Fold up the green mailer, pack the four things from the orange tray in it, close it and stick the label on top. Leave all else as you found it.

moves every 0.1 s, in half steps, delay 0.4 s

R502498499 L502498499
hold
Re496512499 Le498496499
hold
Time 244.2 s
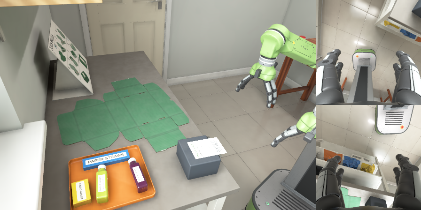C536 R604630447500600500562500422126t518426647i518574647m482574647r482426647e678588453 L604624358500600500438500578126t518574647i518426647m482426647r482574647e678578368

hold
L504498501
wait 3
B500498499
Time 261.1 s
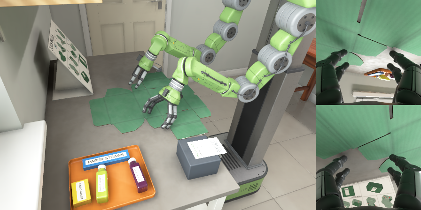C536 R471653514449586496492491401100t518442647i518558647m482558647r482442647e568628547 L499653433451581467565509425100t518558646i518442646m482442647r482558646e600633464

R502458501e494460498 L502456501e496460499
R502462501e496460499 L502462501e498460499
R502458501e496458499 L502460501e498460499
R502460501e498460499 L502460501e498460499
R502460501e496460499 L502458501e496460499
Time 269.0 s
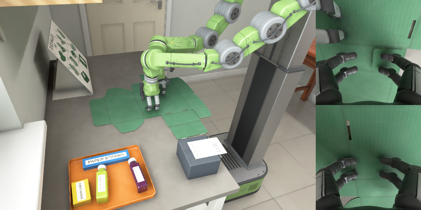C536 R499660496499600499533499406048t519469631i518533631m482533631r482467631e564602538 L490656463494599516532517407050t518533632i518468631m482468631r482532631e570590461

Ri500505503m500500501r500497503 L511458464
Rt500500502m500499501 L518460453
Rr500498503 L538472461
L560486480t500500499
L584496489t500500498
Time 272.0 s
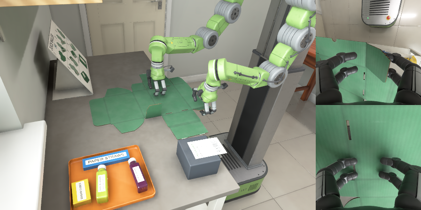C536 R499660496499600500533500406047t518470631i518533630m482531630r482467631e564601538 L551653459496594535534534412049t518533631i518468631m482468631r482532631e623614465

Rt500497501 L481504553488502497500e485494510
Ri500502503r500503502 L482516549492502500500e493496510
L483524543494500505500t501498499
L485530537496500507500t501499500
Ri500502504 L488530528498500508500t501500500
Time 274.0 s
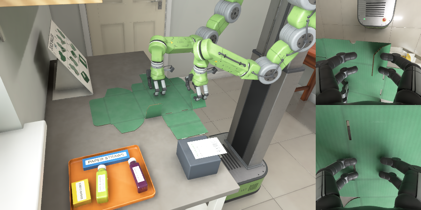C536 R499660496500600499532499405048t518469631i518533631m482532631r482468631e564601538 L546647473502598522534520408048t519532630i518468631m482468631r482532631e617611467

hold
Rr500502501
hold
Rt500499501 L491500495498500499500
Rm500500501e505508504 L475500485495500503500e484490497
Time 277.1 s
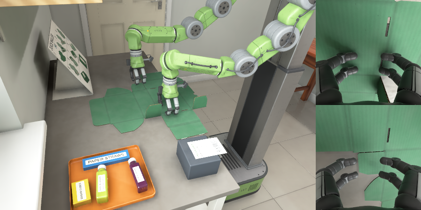C536 R474655511506598484533482407048t518468631i518532631m482532631r482468631e544590544 L512660458499600500534500406048t519533630i518469630m482469630r482533630e589602465

R498502499 Li500495503m500497503
R496504499
hold
hold
Li500494503
R498502499
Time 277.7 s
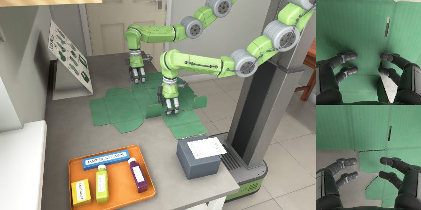C536 R474655511506598483533482407048t518468631i518532631m482532631r482468631e543590544 L512660458499600500534500406047t518531631i518469630m482469630r482532631e589602465

R498504499 Lt501500502m500496502
R499514498
R501524496500502500500 Lr500500501
R503524497 Lt500501502i500493504r500500501
R503516497 Lr500501500
R500508494
R501504488 Lt500502502
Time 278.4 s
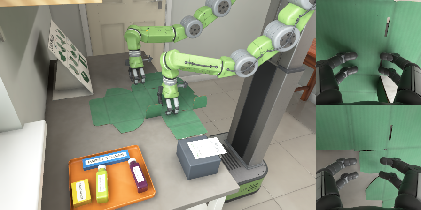C536 R474657511506598483533482407048t518468631i518532631m482532631r482468631e543590544 L512660458499600500534500406046t519531631i518469630m482468630r482532631e589602465

R504504485 Lm500495503
R504504485 Li500492504
R504504487
R503502490r500503500 Lt500502502i500491504
R503496490t500504500 Lr500499500
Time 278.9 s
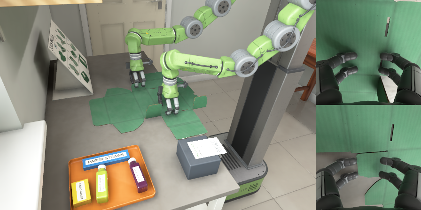C536 R474660509505598483532482407048t518468630i518532631m482532631r482468630e543590543 L512660458499600500534501406046t519531630i518469630m482469630r482532631e589602465

R503490490t500505499r500505500 Li500490504m500494503
R503480488t500506499
R506472487t500507498r500506499 Lm500493503
R507464481t500508498r500507499 Lt499501502i500489504
R510462474
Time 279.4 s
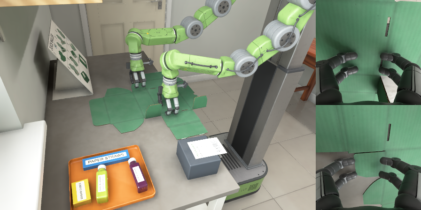C536 R475659508505599484532483407052t518464632i518532631m482532631r482465631e544590543 L512660458499600500534501406046t519532630i518469630m482469630r482533631e589602465

R513464464t500508498r500508498
R517470457t501509498 Li500488504
R519478449 Lt500501502m500492503
R521488443t500507500r500506500
R523502442t500504502r500503501
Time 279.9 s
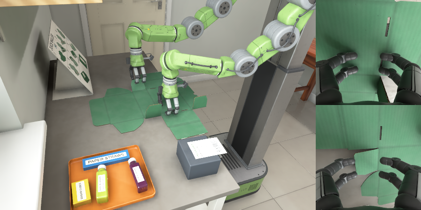C536 R475651506505599484532483407052t518465632i518532631m482532631r482465631e544590542 L512660458499600500534501406046t518531630i518469630m482469630r482532631e589602464

R522514444t500501503r500500502 Li500488504
R518528451t500497504r500496503
R516536459t500495505r500493504 Lt501503502i500489505
R514542465t500494504r500492504 Lr500501501
R511534464t500496501r500495501
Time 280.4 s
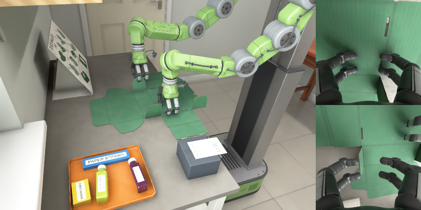C536 R479643495504599484532483407042t519475628i518532631m482532631r482475628e545588537 L512660458499600501534501406047t518530630i518468630m482468630r482531630e589602464

R511536468 Lr500501501
R508534473t499497500r500499499
R506530481 Lt500503502r500502501
R503524488
R500514494
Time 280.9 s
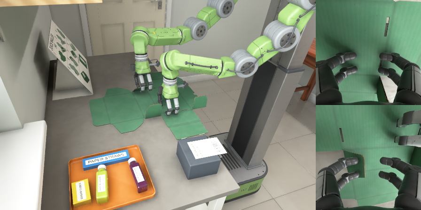C536 R483650483506599484532483407046t519470632i518532631m482532631r482469632e546588531 L512660458499600501534501406047t519530630i518468630m482467630r482531630e589602464

hold
Lt499503502m500494503r500502501
Rt501500500
R497500503 Li500489506m500494504
R495486511 Lm500495504
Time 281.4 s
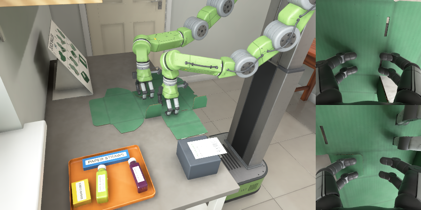C536 R485657479506598483532482407049t518467632i518532631m482532631r482468631e546587529 L512660458499600501534501406047t519531630i518468630m482467630r482531630e589602464

R491468522 Lt500502502r500503501
R487460538
R486460550 Li500488505
R507472554
R536488556t500500499
R561496563
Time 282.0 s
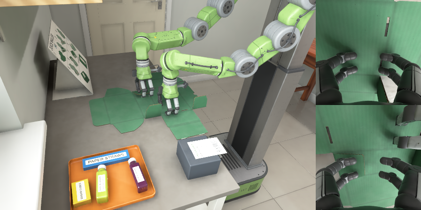C536 R484653481505598483532482407049t519468632i518532631m482532631r482468631e547588530 L512660458499600501534501406047t518531630i518468631m482468631r482532631e589602464

R573498571501500498500 Lt501501502i500487505m500494503
R578506575495500494500
R578514575488500490500
R579520573486500490500
R579522573485500487500e577524551 Lt500501502e503506503
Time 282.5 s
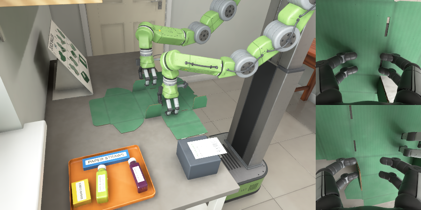C536 R490647495505598483532482407049t519468631i518532631m482532631r482468631e555597540 L512660458499600501534502406047t518531630i518468631m482468631r482532631e589602464

R577522572485498487500
R577522572484498489500
R568522561486500490500 Li500486505
R556522550490500491500 Lr500503501
R531532530493500494500 L504524501
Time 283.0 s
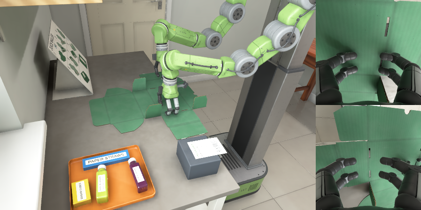C536 R511649514510596473530471409049t519468631i518532631m482532631r482468631e575608554 L512660458499600501534501406047t519531630i518468631m482468631r482532631e589602464

R510546509 Lt499500502
R499546496
R501538490
R507524477
R510508465 Lt500501502m500494502
